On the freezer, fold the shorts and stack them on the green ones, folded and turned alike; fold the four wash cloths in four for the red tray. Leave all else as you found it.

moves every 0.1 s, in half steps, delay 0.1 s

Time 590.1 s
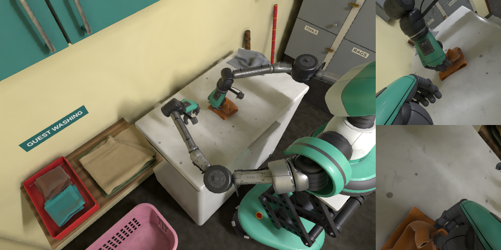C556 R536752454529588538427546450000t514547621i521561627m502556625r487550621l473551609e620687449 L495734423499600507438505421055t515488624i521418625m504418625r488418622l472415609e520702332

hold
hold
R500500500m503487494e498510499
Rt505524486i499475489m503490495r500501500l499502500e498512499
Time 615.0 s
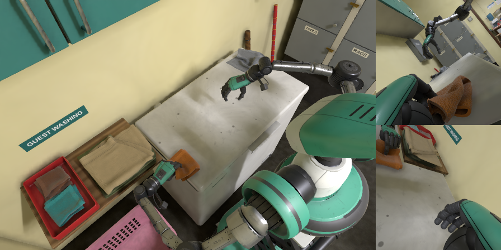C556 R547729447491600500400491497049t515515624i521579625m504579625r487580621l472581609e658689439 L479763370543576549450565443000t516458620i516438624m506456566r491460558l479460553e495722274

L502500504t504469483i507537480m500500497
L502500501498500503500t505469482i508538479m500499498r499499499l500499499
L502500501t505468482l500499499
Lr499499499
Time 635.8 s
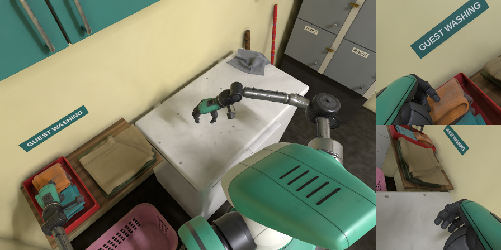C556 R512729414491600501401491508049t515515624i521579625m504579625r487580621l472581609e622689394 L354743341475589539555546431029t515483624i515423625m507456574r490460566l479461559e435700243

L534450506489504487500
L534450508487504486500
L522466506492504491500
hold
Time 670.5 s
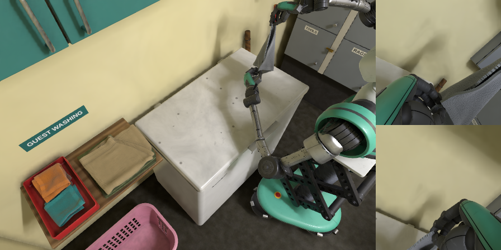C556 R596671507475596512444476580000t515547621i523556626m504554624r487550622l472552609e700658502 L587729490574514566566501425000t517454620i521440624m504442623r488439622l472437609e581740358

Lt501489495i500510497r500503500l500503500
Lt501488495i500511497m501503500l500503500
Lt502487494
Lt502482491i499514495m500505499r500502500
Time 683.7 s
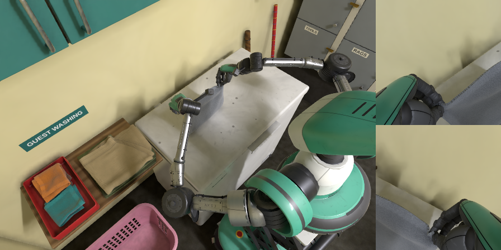C556 R534718457476596490433490574000t515547621i523556626m504554624r487550622l472552609e648682443 L489716419509598518556510418000t517448620i521440626m504447624r488449622l472448609e485707313

R521524478 L521524476497500498500
R518524479500498497500 L520524477
R518524479500498497500 L520524477
R520524477 L518526476498500499500e497500473
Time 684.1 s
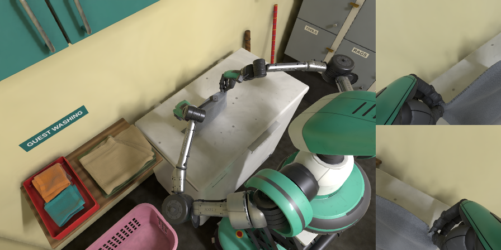C556 R539723453477597489432492573000t515547621i523556626m504554624r487550622l472552609e652684442 L494722414510598517556508418000t517448620i521440626m504447624r488449622l472448609e486709308

R520524477498500499500 L518524476
R518524479 L518524476497502498500
R518522479498500499500e517500498 L520524477
R520524477 L520524477
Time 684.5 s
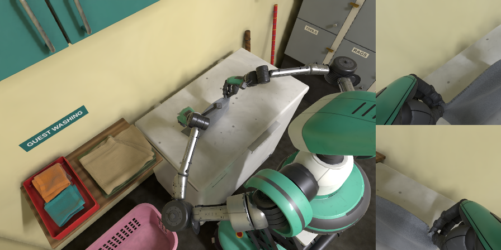C556 R542728448478597489432493573000t515547621i523556626m504554624r487550622l472552609e655686442 L497727410511598515556507418000t517448620i521440626m504447624r488449622l472448609e485709304

R520522477498500499500 L520524477
R520524477 L518524476498500499500
R518524479498498499500 L518524476
R516522479 L517522478
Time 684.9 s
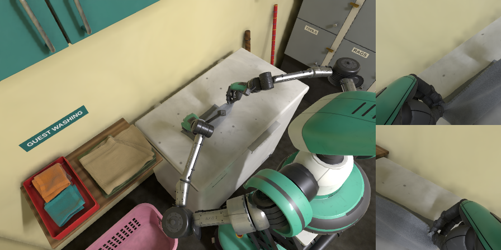C556 R547734443478597487432494573000t515547621i523556626m504554624r487550622l472552609e659688441 L502733404511598515556506417000t517448620i521440626m504447624r488449622l472448609e486710297

R510512487 L511514486
R505504496
L500500500497500500500
R500500500
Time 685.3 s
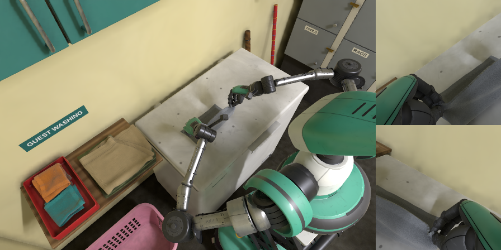C556 R548736441479597487432495573000t515547621i523556626m504554624r487550622l472552609e660688441 L503735402511598514556505417000t517448620i521440626m504447624r488449622l472448609e486710296

hold
hold
hold
R489504512 L487506510
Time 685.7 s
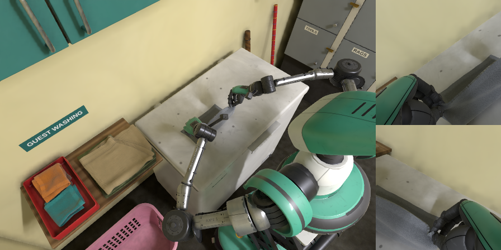C556 R548736441479597487432495573000t515547621i523556626m504554624r487550622l472552609e660688441 L503735402511598514556505417000t517448620i521440626m504447624r488449622l472448609e486710296

R475512524500498500500 L475514524500498500500
R470516527 L471518529
R472516527500498500500 L472518527500498500500
R478518523501498498500 L476518522502498501500
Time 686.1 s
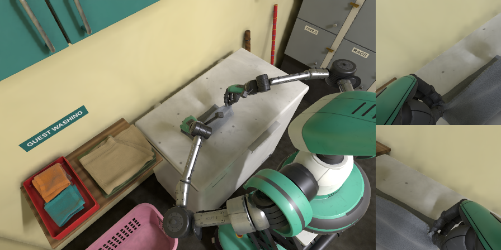C556 R542739446479597486431495572000t515547621i523556626m504554624r487550622l472552609e655690442 L498738408512598514557505418000t517448620i521440626m504447624r488449622l472448609e487712300

R481520518 L480520517502498501500
R482522517503498500500 L481524516
R482524517e479502502 L482524517500498500500
R482526517501498498500 L484526518
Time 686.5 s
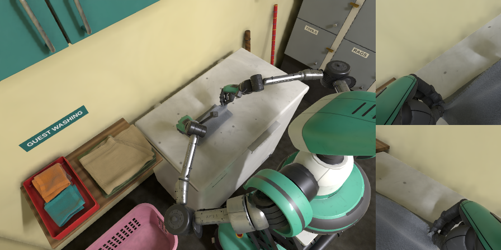C556 R538744450480597487430495571000t515547621i523556626m504554624r487550622l472552609e650691442 L494743412511598514558505419000t517448620i521440626m504447624r488449622l472448609e487714302

R484524518502500497500 L484526518500498500500
R485526516 L485526514
R485526514503500500500 L485526514
R486526512 L485526514
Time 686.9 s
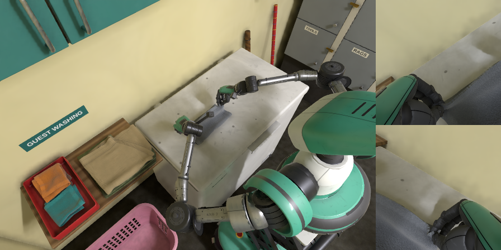C556 R535749454482598488430495571000t515547621i523556626m504554624r487550622l472552609e646693442 L490749415511598514559505419000t517448620i521440626m504447624r488449622l472448609e488716305

R488526513501500498500 L488526513
R486524515501500498500 L488526513
R488526513 L486526512
R489526512503500500500 L489526512
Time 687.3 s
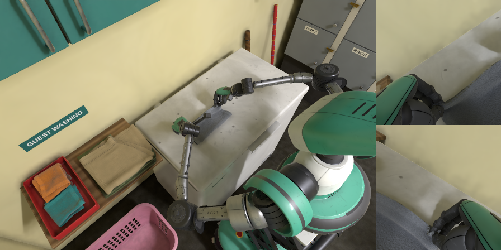C556 R532755457483598489429495571000t515547621i523556626m504554624r487550622l472552609e642696442 L487755418512598514559505419000t517448620i521440626m504447624r488449622l472448609e490718307

R490524510 L490526510
R494514508 L494516505
hold
hold
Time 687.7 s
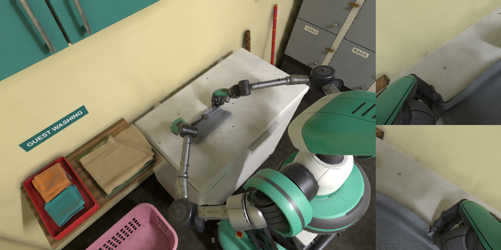C556 R530759459483598490429495571000t515547621i523556626m504554624r487550622l472552609e640697442 L486759420511598514559505419000t517448620i521440626m504447624r488449622l472448609e490720308

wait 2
Lt504473482
Rt504524487i497481492m500493497r500502500l500501500 Lt503481489i499522491m500506497r499498500l500498500
Rt501505498i498493497m500499500r500506500l500505500 Lt500500499i500511496m500499499r499495500l500495500
Rt500490502i498502499m500504501r500508500l501506500 Lt498515504i499502499m500494501r500492500l501494500
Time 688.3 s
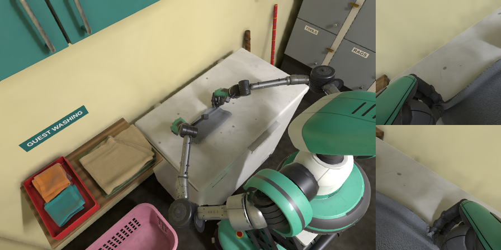C556 R530759459483598490429495571000t516547622i525556626m504554624r487551622l472553609e640697442 L486758420511598514559505419000t518449620i523440626m504447624r488448622l472447609e490720308

Rt499487503i496503500m501505501r500508500l500507500 Lt497518504i497501499m500493501r500493500l500494500
Rt500486503m501505501l500505500 Lt497519505m500492502l500495500
Rt499489502i499502500m500503500r500503500l499504500 Lt498515503m500493502r500497500l500496500
R498498499t500495501i500503500m500503500r500503500l500504500 L499498502t500505501i499500499m500493501r500497500l500496500
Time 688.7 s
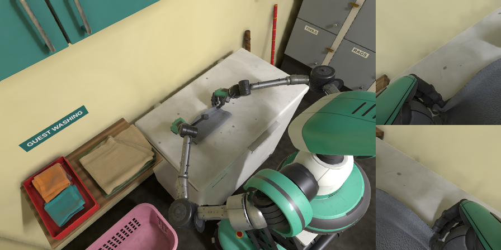C556 R530759459483598490429495571011t515534625i521559626m504560626r487560622l473561609e640697442 L486758420511598514559505419012t514467624i521439626m504441625r487441622l472439609e490720308

Rt500499500 Lt501500500m500494501
Rt500502499m500501500 Lt501497499i500499499
R500500500t500500499i500502500m500501500r500502500l500502500 Lt500500499i500497500m500498500r500497500l500497500
Ri500502500m500502500r500502500l500502500 Li501497501m500500499r500498500
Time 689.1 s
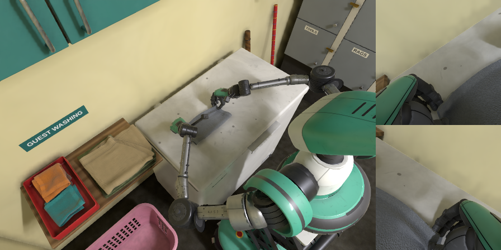C556 R530758459483598490429495571015t515532624i521562626m504562625r487562622l473564609e640697442 L486758420511598514559505419017t515469625i520439625m504435626r487438622l472436609e490720308

R500498500t500498500r500502500l500502500 Lm500501499
Lt500501500
Rt500497500i500502500m500503500r500503500l500503500 Lt500503500i500498500m500499500r500497500l500498500
R499500502i500502500 L499498502
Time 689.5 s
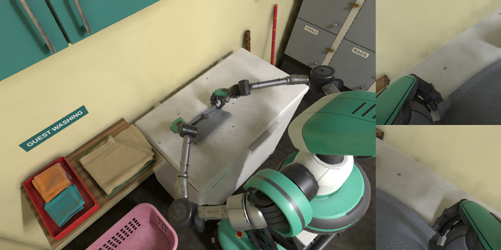C556 R530758459483598490429495571019t515530624i521564626m504564625r487565622l473567609e640697442 L486758420511598514559505419020t515471624i521436626m504435625r487435622l472433609e490720308

Li500498500
hold
Rt500497500i500503500m500502500r500502500l500502500 Lt500502500i500497500m500497500r500498500l500497500
R500498500l500503500 L500498500
R500494503r500502500l500502500 L499496502t501502500r500498500e496492499
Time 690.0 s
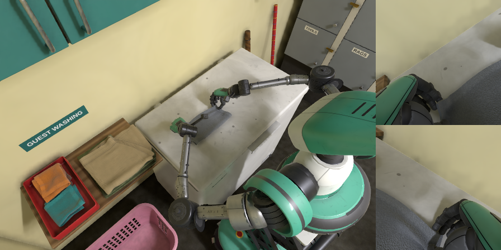C556 R530758459483598490429495571025t515527624i521567626m504567625r487568622l473569609e640697442 L485758420511598514559505419026t514473624i521433626m504433625r487432622l472430609e490720308

R499482504501498498500t500497501i500503500m500503500r500503500l500503500 L496484502499502502500t501503500i500498500m500498500r500498500l500498500
R500468507501496498500 L492472501499504502500i500497500m500498500r500497500l500497500
R500460507501492498500t500495500i500505500m500505500r500505500l500505500e502476504 L493462500499506502500t500503500i500497500m500497500r500497500l500497500
R502462507501492498500t500499500i500501500m500501500r500501500l500501500e505472504 L491458498500508503500t500503500i500497500r500497500l500497500
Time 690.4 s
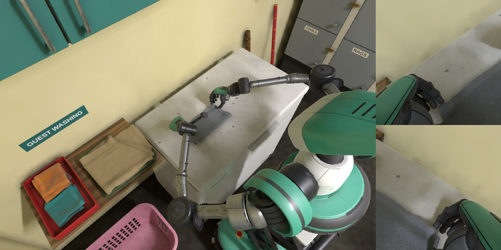C556 R530754460484598490428495569032t515523625i521570626m504570625r487571622l473573609e640694442 L484754420511599513557505418031t515476624i521430626m504430625r487429622l472427609e489717309

R504474505501490498500t500497500i500503500m500503500r500503500l500503500e506482502 L490464497500510503500m500498500
R503488502503490500500i500501500m500501500r500501500l500501500e504494501 L489472494499510502500t500502500i500498500m500498500r500498500l501498500
R503496502503490500500i500502500m500502500r500502500l500502500e504500501 L490480493499510502500
R504496501503488500500 L490480493499510502500t500502500
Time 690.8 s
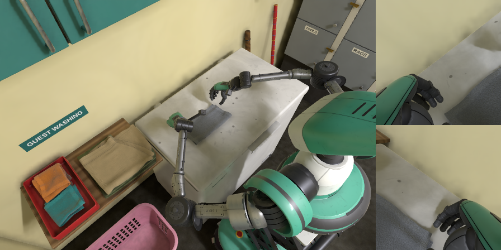C556 R530749461485598491423494564038t514520625i521573626m504573625r487574622l473576609e641692443 L482747420510599512551505414037t515479624i521427626m504427625r487427622l472425609e487714308

R504494501503488500500t501499500i500501500m500501500r500501500l500502500 L490478493499512502500m500499500l500499500
R504494501503486500500i500501500m500501500r500501500 L489478492500512503500i500499500m500499500r500499500
R503496500503484500500t500498500i500501500m500501500r500501500 L488480489500512503500
R503496500504484498500m500501500r500501500 L490480487499512502500t500501500i500499500m500499500r500498500l500499500
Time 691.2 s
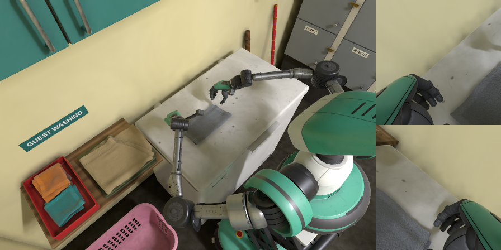C556 R531748462486599492417493555040t515519625i521574626m504574626r487575622l473577609e642692443 L480743418509599511543506410039t515480624i521426626m504426625r487426622l473424609e486712306

R504496501506484499500i500501500m500501500r500501500l500501500 L490480487499514502500i500499500
R504496501504482501500t500499500i500502500m500502500r500502500 L488482486500514503500t500502500i500498500m500498500l500498500
R504498498503480500500m500501500r500501500l500501500 L488482486500516503500
R503498500504480501500t500499500m500501500r500501500l500501500 L489482484500516503500r500499500l500498500
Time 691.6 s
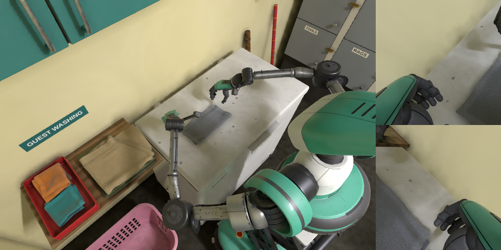C556 R532748462488599493411492544043t515518625i521576626m504576626r487577622l473578609e643691443 L478739415508599510534506406042t515482624i521424626m504425625r487424622l473422609e485709304

R504496498504480501500 L488484483498516503500
R506496499504478501500t500499500i500501500m500501500r500501500l500501500 L489486482498518503500t500501500i500499500m500499500r500498500
R506496499506476499500 L487484480500518503500
R504498498506476499500t500499500m500501500r500501500l500501500 L488484479500520503500t500502500i500499500m500499500l500499500
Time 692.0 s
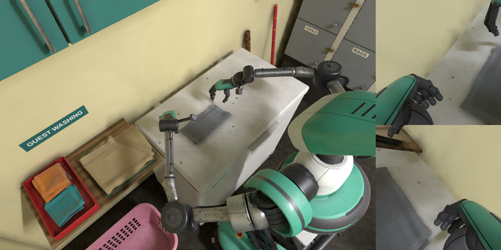C556 R533747462488599495405490529045t515517625i521577626m504577626r487577622l473579609e644692443 L475736411507599508521506402044t515483624i521423626m504423625r487423622l473421609e485707301

R504498495504474501500 L487486478500520503500
R505498494506472502500t500498500i500501500m500501500r500501500l500501500 L487488478500520503500i500498500m500498500r500499500l500498500
R506498495507470500500l500501500e501502498 L486488475499522502500
R505498496507470500500m500501500r500501500l500501500e498502499 L487490473499522502500t500502501r500498500
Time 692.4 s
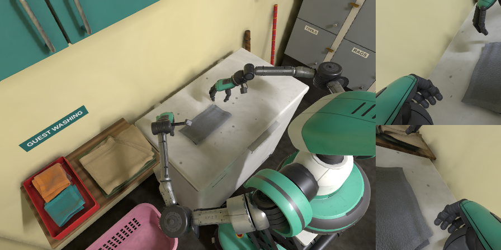C556 R534747461489599498401489509047t515516625i521578626m504578626r487578622l473580609e644693442 L472733406506600507506507400047t515484624i521422626m504422625r487422622l473419609e484706298

R506498495506468502500 L485490474500522503500
R508500493506468502500t500499500i500501500m500501500r500501500l500501500 L486492472500524503500t500502500i500499500m500499500l500499500
R506498495507468500500r500501500 L486490472500526503500
R508500493507466500500i500501500m500501500r500502500l500501500 L487492470500526503500i500499500m500499500r500499500l500498500
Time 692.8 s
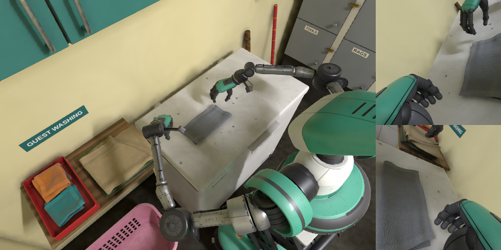C556 R535747460488599500402488485049t515515625i521579626m504579626r487579622l473581610e644695442 L469731400505600506488507401050t515486625i521421626m504421625r487420622l472418609e484704296

R509500492507464500500 L487492468500526503500i500499500
R509498492509464502500t500499500i500501500m500501500l500501500 L485494466500526503500t500501500i500498500m500498500r500498500
R507498490509464502500l500501500 L483496465500526503500
R507500490506462502500t500498500i500502500m500501500r500501500l500501500 L485496464499528504500t501502500l500499500
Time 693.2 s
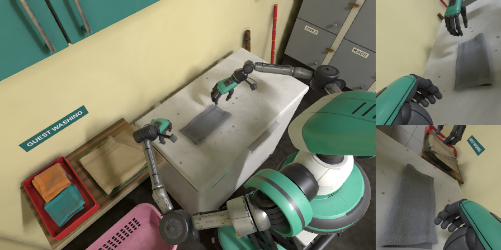C556 R537746458487599504409489459050t515514625i521579626m504580626r487581622l472582610e642697442 L466729394504600506469507405053t514487624i521419626m504419625r487419622l472417609e484703294

R508500489506462502500e486500499 L486498462499528504500
R507498490509464502500 L486498465499526502500
R505498494506478502500 L490498477500516500500
L496498492500506500500
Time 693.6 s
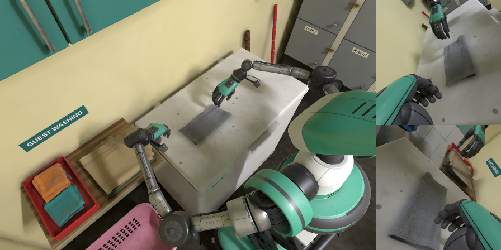C556 R538746456485599505422491438053t514513625i521581626m504580626r487581622l472583610e640697442 L463729386503600505452506412055t515488624i521419626m504418625r487418622l472416609e484703293

hold
hold
hold
hold
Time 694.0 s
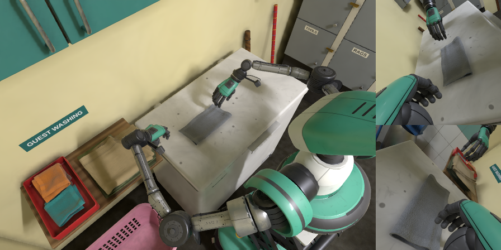C556 R538746456484599505424491436053t514513625i521581626m504581626r487581622l472583610e639698442 L463729386503600505450506414055t515488624i521419626m504418625r487418622l472416609e484703293

R500524493501496498500
R501548486501494498500
R499554484500494500500
R498546489
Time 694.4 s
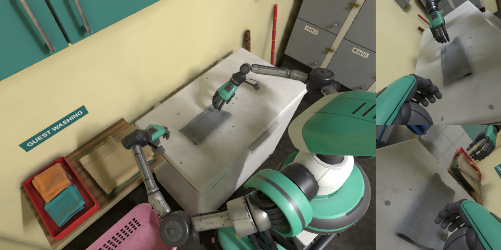C556 R538754454484599505426492433053t514513625i521581626m504581626r487581622l472583610e638701441 L463729386503600505450505414055t515488624i521419626m504418625r487418622l472416609e484703293

R498538493
R498532496
R500526497
R500518500t501503500i500497500m500498500r500498500l500499500
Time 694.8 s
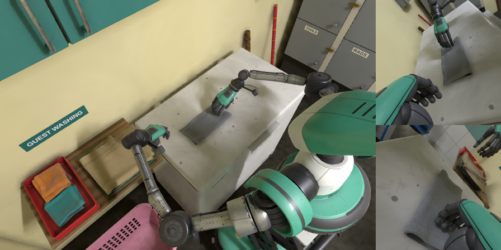C556 R538762453484599505426491433053t514513625i521581626m504581626r487581622l472583610e638705440 L463729386503600505450506414055t515488624i521419626m504418625r487418622l472416609e484703293

R500508500t501508499i500496499m500497499r500494500l500494500
R500506500t501519497i500491499m500495499
R500506500497500500500t502531492i499484497m500491498r500494500l500495500
Rt503532490i499481497m500489498r500495500l500496500
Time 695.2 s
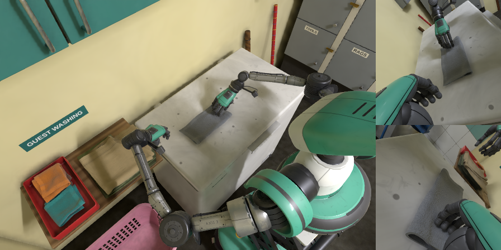C556 R537762453484599504426491433028t516531622i521573625m504575624r487575622l472577610e637705440 L463729385503600505450506414055t515488624i521419626m504418625r487418622l472416609e484703293

Rt503530487i499479494m500487497r500493500l500493500
R503502500499498502500t501513496i500487497m500490499r500492500l500492500
Rt500502501i500491499m500495500r500492500l500492500
R502502501499500502500t500498502i500493499m500498501r500494500l500494500
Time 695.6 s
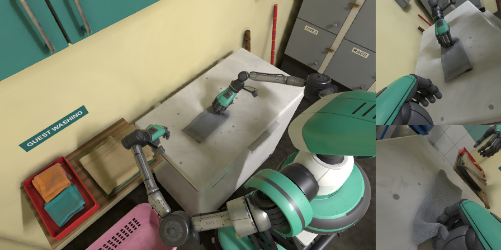C556 R538763453483598503427489433002t517547618i520565624m504564623r487566622l472568610e637706440 L463729385503600505450506414055t515488624i521419626m504418625r487418622l472416609e484703293

R502502501499500502500t499493503i500495499m500500501r500498500l500498500
Rt499487505i501499500m500502501r500501500l500501500
R502504501499500502500t498484505i501502501m500503501r500503500l500503500
Rt499490504i501501501m500500501r501500500l500500499
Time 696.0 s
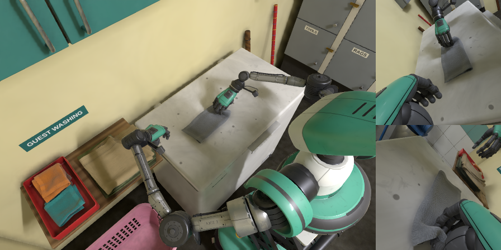C556 R538763453481598502427487433015t516535623i521564624m504565624r487565622l472567610e638706439 L463729385503600505450506414055t515488624i521419626m504418625r487418622l472416609e484703293

R502504501497500500500t500500501m500500501r500496500l500496500
Rt501514496i500495499m500497499l500496500
R500504500499498502500t503528489i499487496m500493498r500496500l500496500
R500504500t505536481i499480492m501489496
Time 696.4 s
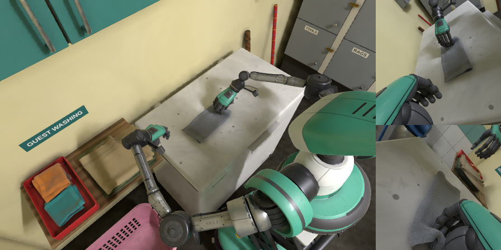C556 R538762453480598501427486433005t516542621i521562624m504562624r487561622l472563609e638707439 L463729385503600505450506414055t515488624i521419626m504418625r487418622l472416609e484703293

R502504501499500502500i499481492m501490496
Rt505528483i499480492m500491496r500498500l500498500
Ri499479492m500491496
Rt505528483m500490496r500498500l500498500
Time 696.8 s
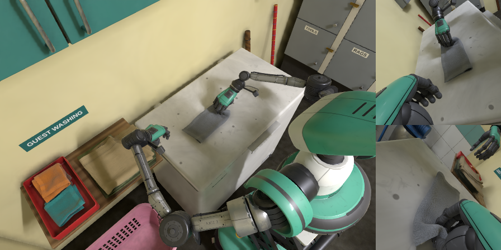C556 R538763453479598500428485433001t516545620i520562625m504560624r487559622l472561609e638707439 L463729385503600505450506414055t515488624i521419626m504418625r487418622l472416609e484703293

Ri500478491r500498500l500498500
Rt505529482m500490496
Ri499477491m500489496
Rr500499500l500499500
Rt503530482m501490496r500499500
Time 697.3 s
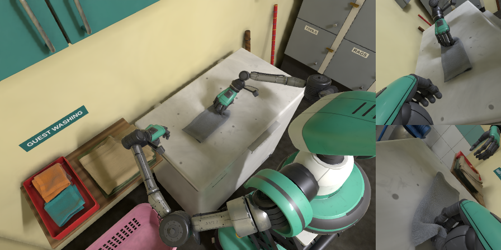C556 R537762453479598500427485433000t518545621i525561625m503558624r488557622l472558609e638707439 L463729385503600505450506414055t515488624i521419626m504418625r487418622l472416609e484703293

Rm501490496r500498500l500498500
Ri495477490
Rt502531481
Rt502531481m501490496r500499500
Ri490479492l500499500
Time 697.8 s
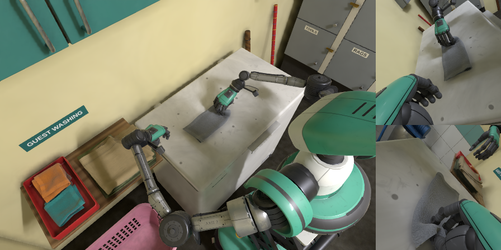C556 R537762453479598500427484433000t519546621i531559624m504558624r488555622l472557609e638707439 L463729385503600505450506414055t515488624i521419626m504418625r487418622l472416609e484703293

Rt502532480m501489495r500499500
R500502500i491479491e498492503
R497490498502500497500i494476490m501488495r500499500l500499500
R494476495504500495500r500499500
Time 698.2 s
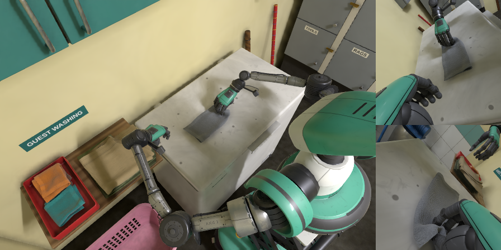C556 R537761453480598501427485433000t517548620i527560626m504558625r488554622l472556609e638705440 L463729386503600505450505414055t515488624i521419626m504418625r487418622l472416609e484703293

R492468494505500494500r500499500
R492466491505500494500t503524487i494480492m501490496r500499500l500499500
R488466489506502495500t501517492i494484494m501492497
R487468488506502495500t501511496i495487496m501493498r500499500
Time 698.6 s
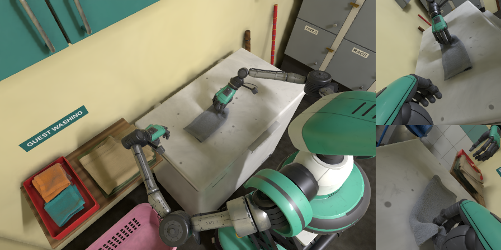C556 R535755452484599505426491433000t516548621i524561626m503558625r488553622l472555609e637701441 L463729385503600505450506414055t515488624i521419626m504418625r487418622l472416609e484703293

R485468486506502492500i496486495
R484468485506500492500l501499500
R482468484508500493500t501512495r500499500
R479468482508502493500
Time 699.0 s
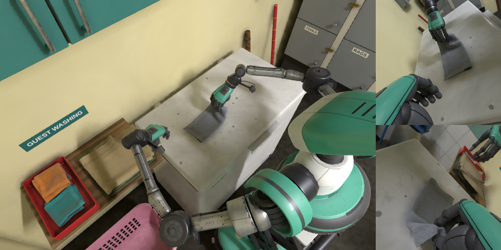C556 R532748449489599509426498433000t516547622i522561627m503557626r488552622l473554609e633697441 L463729386503600505450505414055t515488624i521419626m504418625r487418622l472416609e484703293

R477470480506502492500e473472500
R477472478507502490500
R477474478509502492500m501493497
R475480476509502492500
